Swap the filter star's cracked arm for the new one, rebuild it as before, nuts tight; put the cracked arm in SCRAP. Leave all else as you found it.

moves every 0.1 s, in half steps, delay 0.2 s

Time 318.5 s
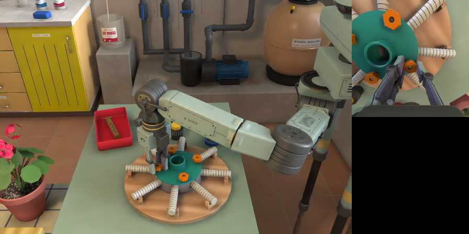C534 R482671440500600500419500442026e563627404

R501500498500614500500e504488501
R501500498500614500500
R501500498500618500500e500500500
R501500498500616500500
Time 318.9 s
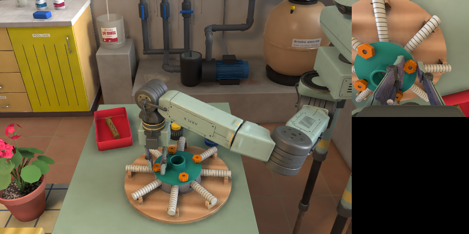C534 R482671441500600500403500524026e563628404

R501500498500610500500e502492501
R501500498500586500500e506480502
R501500498500558500500
R498500499500532500500
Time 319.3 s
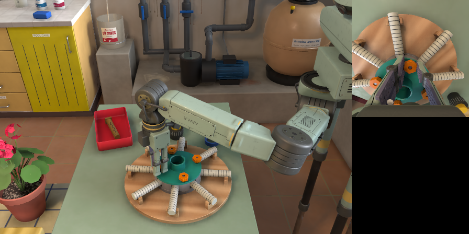C534 R482671440500600500455500590026e563627404

R500500500500492500500
hold
hold
hold
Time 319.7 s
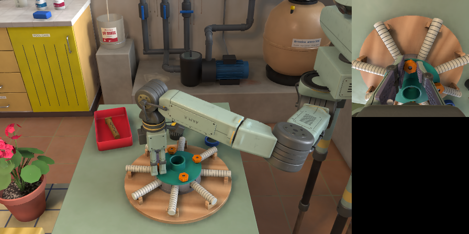C534 R482671440500600500476500597026e563626404

hold
R500500500500500500500
R500500500500504500500
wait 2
R500500500500504500510
R500500500500504500508
R500500500500502500500
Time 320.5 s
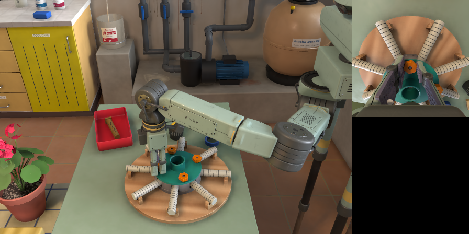C534 R482671440500600500474500597026e563626404

hold
R500498500
R500482500
R499464502500500500523
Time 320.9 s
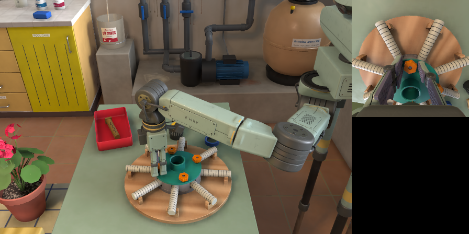C534 R482671440500600500475500597034e563626404

R499452512
R496450528
R494462559
R489478586
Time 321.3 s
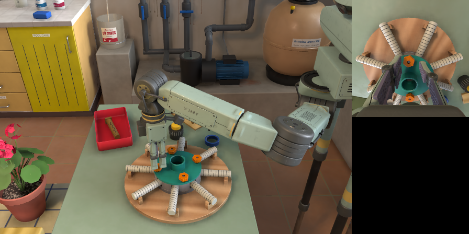C534 R482663442500600500475500597043e563623406

R487490598
R489494599
R490494603
R488492605
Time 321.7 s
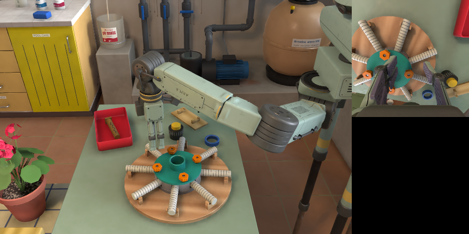C534 R480658461500600500475500597057e555619413

R487492600
R489494599
R488494603
R488494603
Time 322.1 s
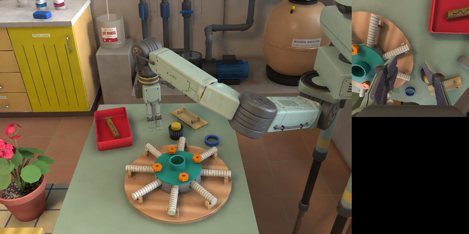C534 R477657483500600500475500597057e545617424

R488492603
R489492599
R489492599
R489494601
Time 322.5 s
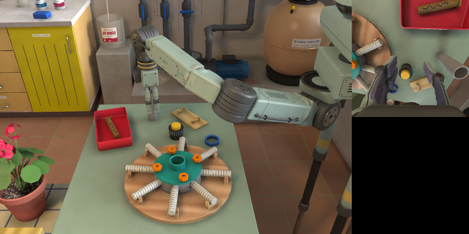C534 R475655506500600500475500597057e536615440

R488494596
R489494584
R493496562
R497498543
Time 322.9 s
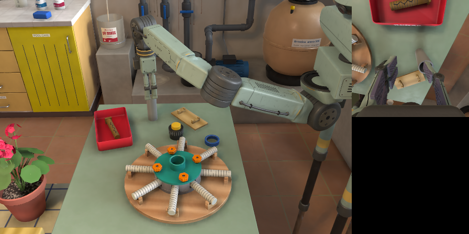C534 R472654527500600500475501597057e529615458

R497500518
R499500504
hold
hold
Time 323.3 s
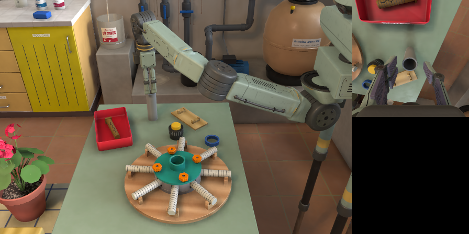C534 R472653534500600500475500597057e528615468

R504516501
R510534503
R508548500
R504550499
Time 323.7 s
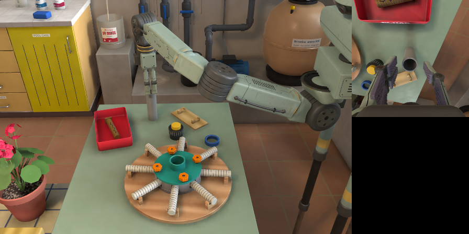C534 R472656535500600500475500597057e528615467

R502544499
R502534501
R500518500
R500506500
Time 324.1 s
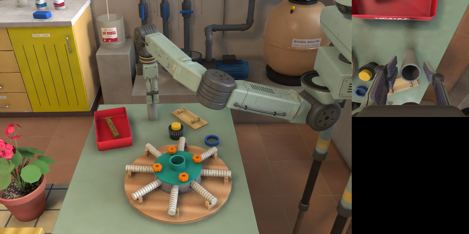C534 R473666535500600500475500597057e527620463

hold
R500500500500500500472
hold
hold
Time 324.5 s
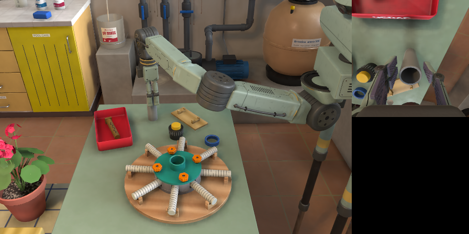C534 R473667535500600500475500597057e526621463

hold
hold
hold
hold
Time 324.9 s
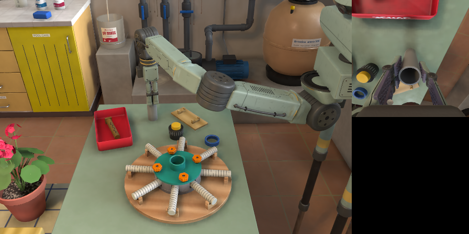C534 R473667535500600500475500597037e526621463

hold
hold
R500500500500500500490
hold
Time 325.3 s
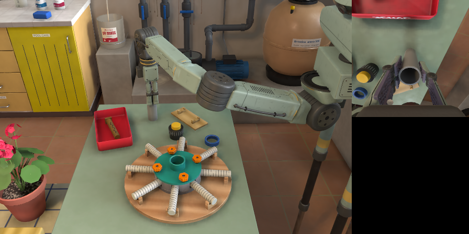C534 R473667535500600500475500597037e526621463

hold
hold
hold
R501480498
R503460490e509474498
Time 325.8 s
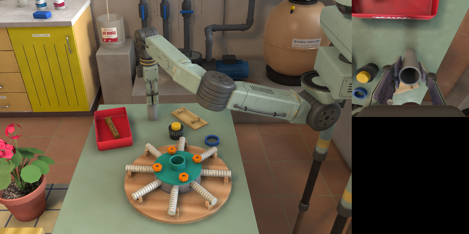C534 R473667535500600500475500597037e526621463

R511452460
R520454427
R526462407
R527466402
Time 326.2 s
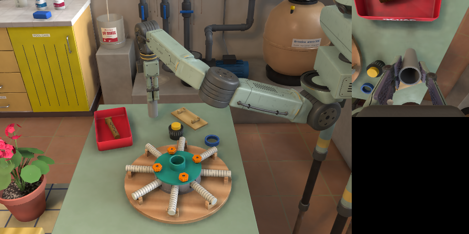C534 R475659529499600500475500597037e528616460

R528470400
R528472398
R529472396
R528474398
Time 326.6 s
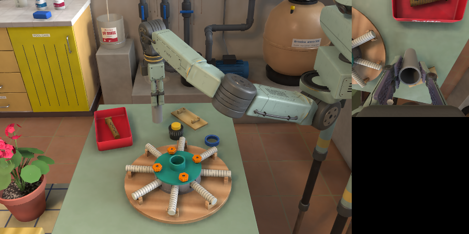C534 R481652507499600500475500597037e536613442

R528478398
R529480396
R529478396
R529478396
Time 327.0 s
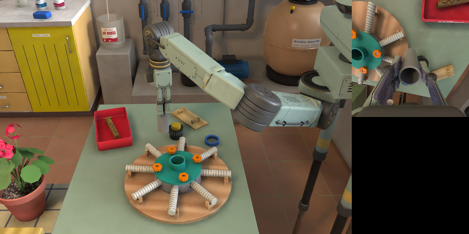C534 R487647485499600500475499597037e547612425

R528478398e559498450
R528480398e560498456
R527484402e554504461
R524490411e549508466
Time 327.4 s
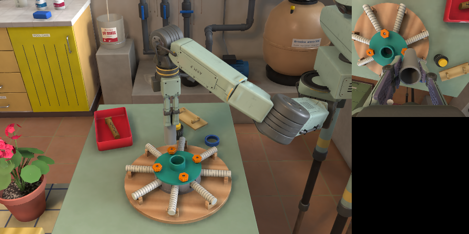C534 R493642462500600500475500597037e560612413

R516504440
R509518467
R502516486
hold
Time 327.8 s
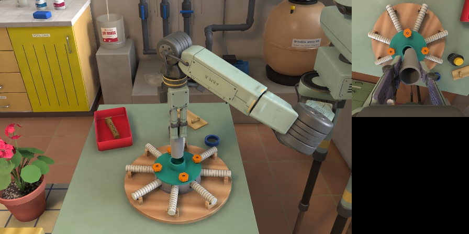C534 R498641446500600500475500597037e571614405

hold
hold
R499506502
R499510502
R500512500
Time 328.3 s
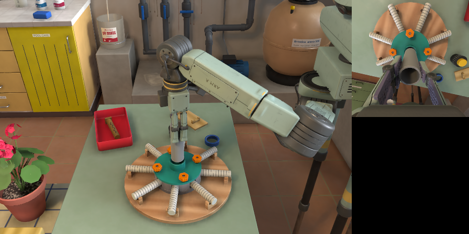C534 R498643445500600500475500597037e571615404

R500510500
R500506500
hold
hold
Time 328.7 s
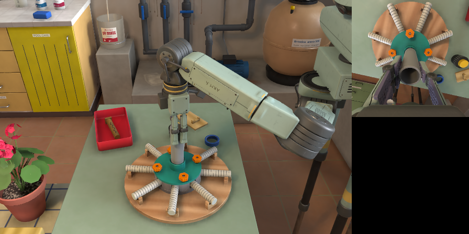C534 R498645445500600500475500597037e571616403

R500514500
R500526500
R500528500
R499526502
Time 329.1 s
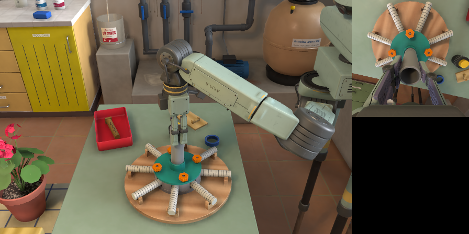C534 R498646445500600500475500597037e572616403

R499524502
R500522500
R500516500502500499500
hold
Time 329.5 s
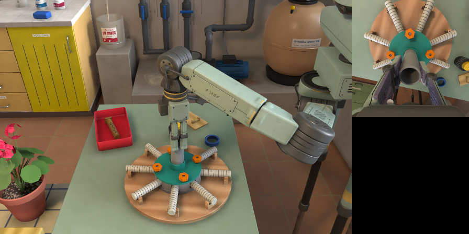C534 R498651445500600499475501597037e572619402

hold
R502508501
R502504501502500499516
R502502501
hold
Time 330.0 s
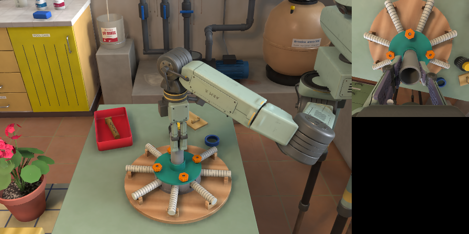C534 R497651445500600499475500597037e572619402

hold
R500498500500500500500
hold
R500496500
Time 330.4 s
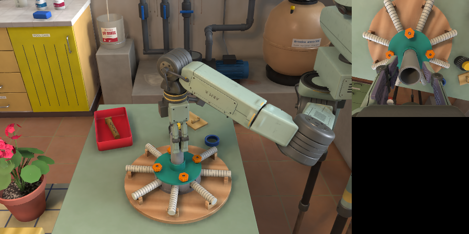C534 R498651445500600500475500597053e572619402

R500480500
R500460500
R500446500
R503440505500500500519
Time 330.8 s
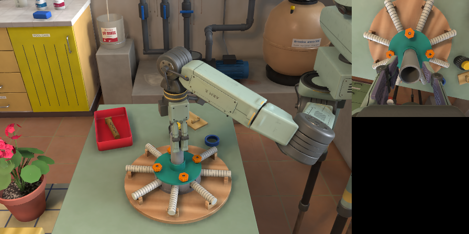C534 R498649445500600500475500597053e572618402

R517452528
R535470555
R550494576e509480505
R556516584e508486502
